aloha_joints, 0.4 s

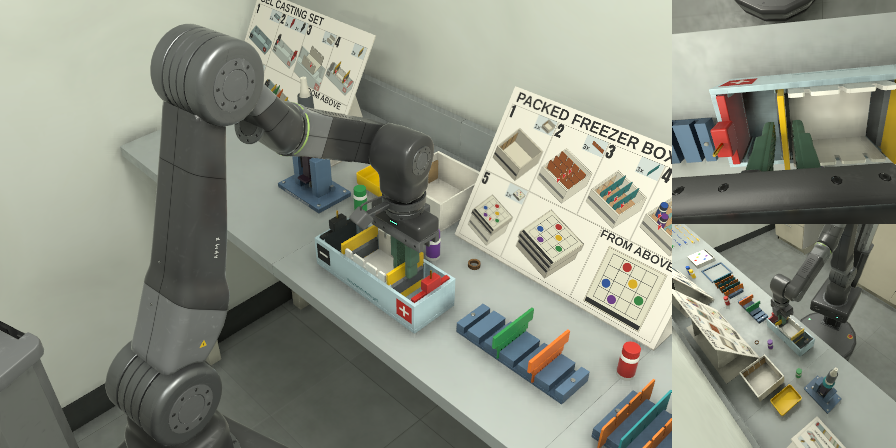R joints 11 29 92 -1 59 7, 488 -149 79, 0 -1 -100, 31 95 -1, 18. Torso joints 349. Camera -369 -595 906, 66 45 -60, 52 -85 -6
[0.186, 0.503, 1.606, -0.010, 1.031, 0.131, 0.16, 0.349]

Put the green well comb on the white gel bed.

[0.186, 0.489, 1.591, -0.010, 1.060, 0.130, 0.22, 0.349]
